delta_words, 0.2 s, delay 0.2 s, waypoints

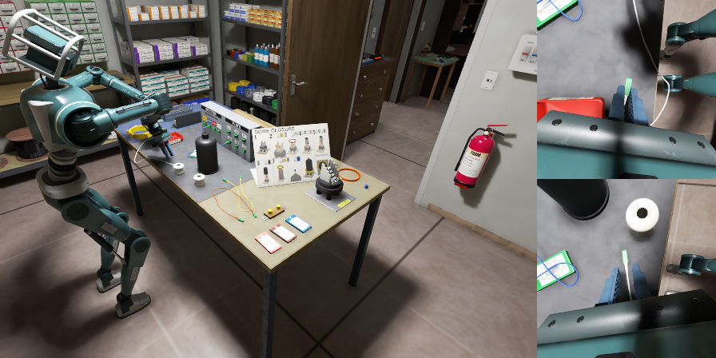R -506 819 1460, 43 87 -22, -45 -1 -89, 20. L -624 790 1618, 19 94 -30, -84 0 -54, 8. Base. Camera 884, 2 55 84, 100 -3 0

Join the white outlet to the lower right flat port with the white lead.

R right 1 down 5 away 1 tipaway 0 L right 1 tipaway 0 close 8 B501500500
